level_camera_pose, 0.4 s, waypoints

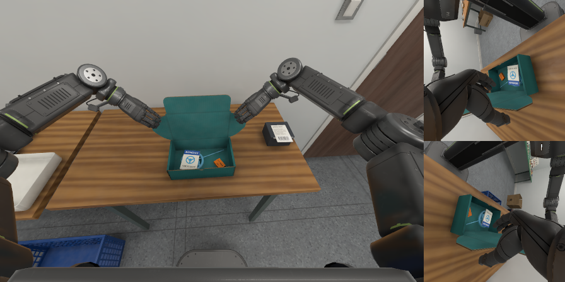R 133 395 461, -34 83 45, -63 15 -76, 64, tips 13 1 105, 17 78 105, 4 78 105, -10 78 102, -23 79 90. L -237 394 432, 28 83 49, -73 -15 67, 64, tips 13 -1 104, 18 -78 105, 3 -78 105, -11 -78 102, -23 -79 90. Base. Head 0 50. Camera 639, 0 77 64, 100 0 0
R533599365466583545437515424064t500500500i500500500m500500500r500500500l500500500 L441599358528583549427485567064t500500500i500500500m500500500r500500500l500500500 B500500500 E500500

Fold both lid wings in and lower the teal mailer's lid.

R532602367466583545437515424058t500503500i500495500m500496500r500496500l500497501 L442602360528583549427485567058t500496500i500504500m500504500r500503500l500503501
